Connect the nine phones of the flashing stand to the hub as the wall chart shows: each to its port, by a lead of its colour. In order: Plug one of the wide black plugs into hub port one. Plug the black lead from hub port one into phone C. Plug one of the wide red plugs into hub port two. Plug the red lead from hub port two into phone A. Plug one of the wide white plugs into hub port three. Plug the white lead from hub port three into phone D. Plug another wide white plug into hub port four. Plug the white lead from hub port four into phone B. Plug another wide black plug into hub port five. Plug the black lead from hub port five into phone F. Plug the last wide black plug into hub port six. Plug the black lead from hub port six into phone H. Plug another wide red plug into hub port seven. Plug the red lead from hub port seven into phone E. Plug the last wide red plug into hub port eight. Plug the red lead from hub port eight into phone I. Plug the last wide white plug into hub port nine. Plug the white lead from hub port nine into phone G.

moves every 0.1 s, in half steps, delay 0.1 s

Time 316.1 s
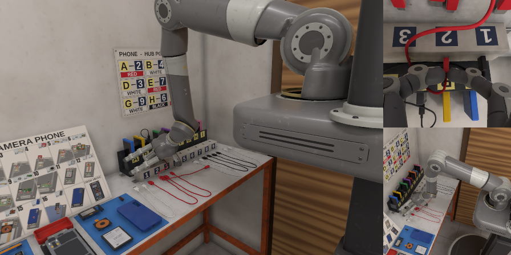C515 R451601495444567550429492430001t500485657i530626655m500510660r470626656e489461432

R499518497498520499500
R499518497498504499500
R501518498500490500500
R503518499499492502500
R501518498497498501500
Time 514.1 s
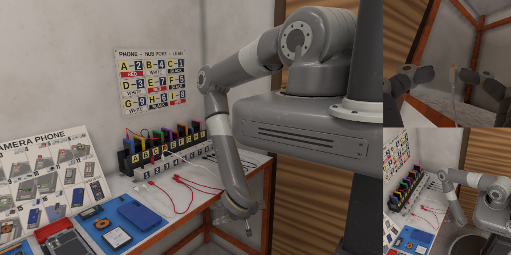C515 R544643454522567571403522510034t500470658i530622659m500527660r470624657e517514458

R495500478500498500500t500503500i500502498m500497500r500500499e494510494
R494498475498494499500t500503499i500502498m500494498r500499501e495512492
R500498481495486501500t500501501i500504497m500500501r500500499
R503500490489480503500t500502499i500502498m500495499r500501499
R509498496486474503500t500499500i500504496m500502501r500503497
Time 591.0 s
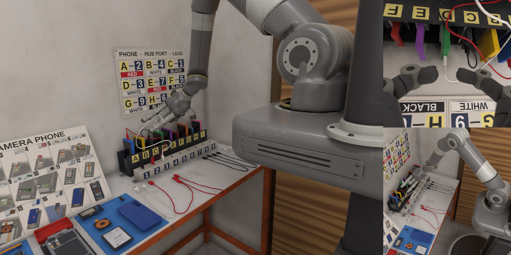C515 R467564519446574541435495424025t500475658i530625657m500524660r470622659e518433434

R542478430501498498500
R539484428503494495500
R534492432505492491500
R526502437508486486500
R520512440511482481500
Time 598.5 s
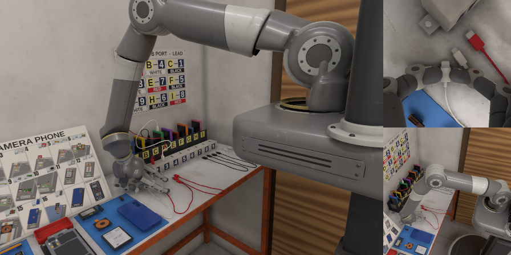C515 R440616460509591540600492497009t500481658i530611668m500513659r470619662e476467411

Ri500511491
Ri500509493r500502498
Rr500499501
hold
hold
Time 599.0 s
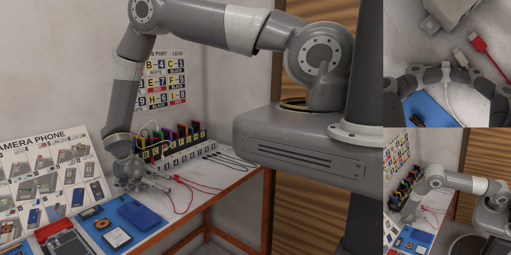C515 R439617460507591541600494497008t500481658i530625656m500513659r470624657e476467410

hold
hold
R499498502
R499490502
R500478500
R501470498
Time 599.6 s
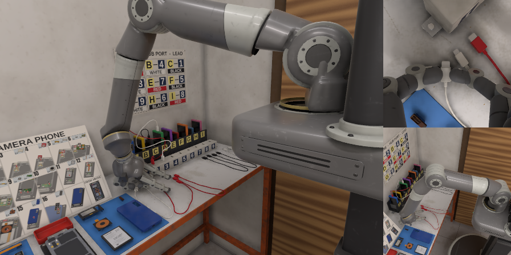C515 R439615460507591541600494497008t500481658i530625657m500513659r470624658e476466410

R500464500
R500464500
R500476500
hold
hold
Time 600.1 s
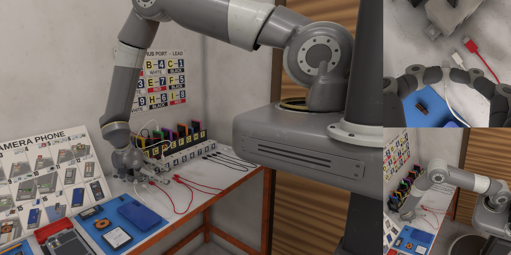C515 R439607460506591541600494497008t500481658i530625657m500513659r470624658e479459410

hold
R503494499497504501500
R504484500496508502500
R509474501494514506500
R514464499491520507500
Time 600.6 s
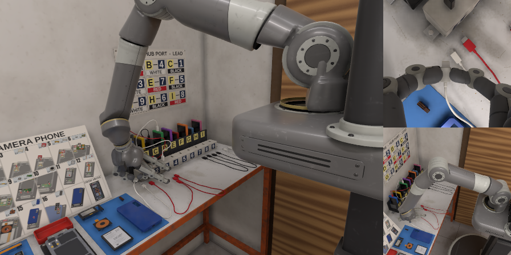C515 R440605460507592539600496493008t500481658i530625657m500513659r470624658e480457411

R515454498489526507500
R518450497486530508500
R520448498484532507500
R520446498485532505500
R518446497487532506500
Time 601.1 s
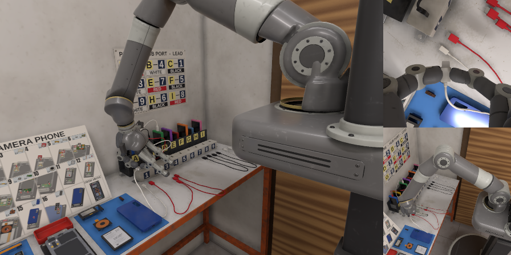C515 R445592459509596526594500466008t500481658i530625657m500513659r470624658e491446418

R518448497489532507500
R517448499491534507500
R514450499491534507500
R512452500493534508500
R510452499493534508500e528468491
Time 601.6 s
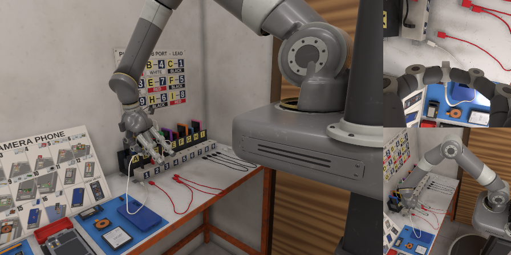C515 R449577458508599515578503438008t500481658i530625657m500513659r470624658e502436422

R511452497493534508500e528468489
R511452497496534507500e530470492
R512452500496534507500e532472493
R512452500493536508500e531474491
R510450499492534505500
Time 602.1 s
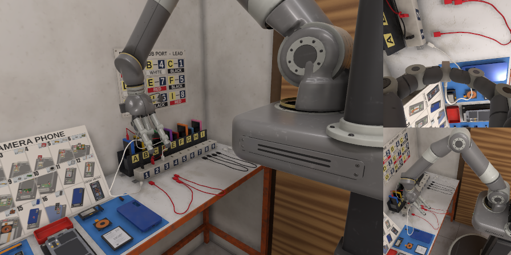C515 R452564458504600508553505415008t500481658i530625657m500513659r470624658e511427419

R510450499492534505500
R510452499494534506500
R510452499495534504500
R510452499495534504500
R507452500497534505500
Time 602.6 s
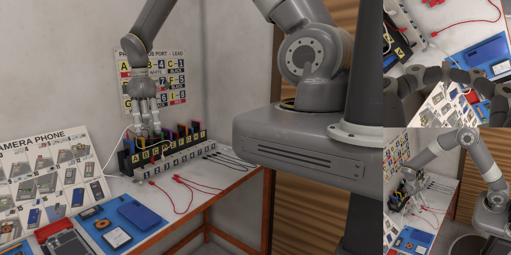C515 R454550457501600502521502402008t500481658i530625657m500513659r470624658e519420415

R507452500500534504500
R507450500501536505500
R504450500501536505500
R504450500502534504500
R504450500502534504500
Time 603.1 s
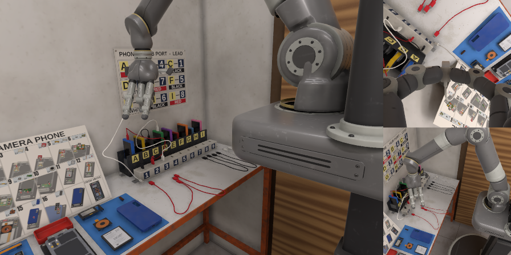C515 R456536457496600503487503401008t500481658i530625657m500513659r470624658e526413408

R504450500501534505500
R504450500500534507500
R506450501500534507500
R504450500501534505500
R504448500503532507500
